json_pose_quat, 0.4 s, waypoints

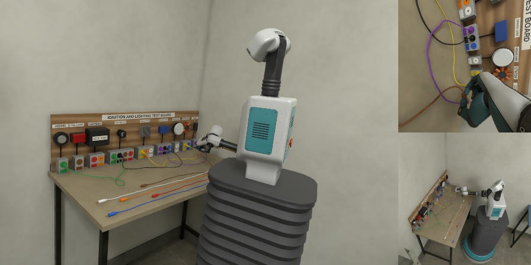R 436 -533 66, -3 -59 -81, 100 -2 -2, 2, tips 18 34 106, 19 58 108, 7 44 63, -10 43 56, -22 41 51. Base. Camera -164 941 555, 40 -89 -22, -90 -43 12
{"arm": {"position": [0.436, -0.533, 0.066], "rotation": [0.208, 0.677, 0.667, -0.229], "gripper": 0.002, "thumb": [0.018, 0.034, 0.106], "index": [0.019, 0.058, 0.108], "middle": [0.007, 0.044, 0.063], "ring": [-0.010, 0.043, 0.056], "little": [-0.022, 0.041, 0.051]}, "base": [0.000, 0.000, 0.000]}

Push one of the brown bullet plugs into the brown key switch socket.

{"arm": {"position": [0.439, -0.531, 0.066], "rotation": [0.208, 0.677, 0.667, -0.232], "gripper": 0.000, "thumb": [0.018, 0.038, 0.105], "index": [0.019, 0.054, 0.106], "little": [-0.021, 0.041, 0.051]}, "base": [0.069, 0.075, 0.201]}
